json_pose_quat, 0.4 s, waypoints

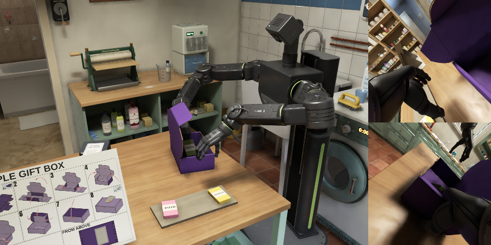R 527 -84 15, 5 2 -100, 9 100 3, 24, tips 13 21 104, 17 57 106, 3 58 105, -11 58 102, -23 59 92. L 531 232 126, 13 -1 -99, -99 -2 -13, 65, tips 13 -1 105, 18 -78 105, 3 -78 105, -11 -78 102, -23 -80 90. Base. Camera 905 1277 765, -24 -88 -41, -96 27 -3
{"right": {"position": [0.527, -0.084, 0.015], "rotation": [0.027, 0.045, 0.999, 0.011], "gripper": 0.024, "thumb": [0.013, 0.021, 0.104], "index": [0.017, 0.057, 0.106], "middle": [0.003, 0.058, 0.105], "ring": [-0.011, 0.058, 0.102], "little": [-0.023, 0.059, 0.092]}, "left": {"position": [0.531, 0.232, 0.126], "rotation": [0.042, -0.714, 0.697, -0.048], "gripper": 0.065, "thumb": [0.013, -0.001, 0.105], "index": [0.018, -0.078, 0.105], "middle": [0.003, -0.078, 0.105], "ring": [-0.011, -0.078, 0.102], "little": [-0.023, -0.080, 0.090]}, "base": [0.000, 0.000, 0.000]}

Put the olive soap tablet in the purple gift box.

{"right": {"position": [0.527, -0.083, 0.014], "rotation": [0.027, 0.045, 0.999, 0.010], "gripper": 0.025, "index": [0.017, 0.062, 0.106], "middle": [0.004, 0.058, 0.105]}, "left": {"position": [0.531, 0.341, 0.108], "rotation": [0.006, -0.766, 0.642, -0.008], "thumb": [0.013, 0.000, 0.105], "middle": [0.003, -0.078, 0.106]}}
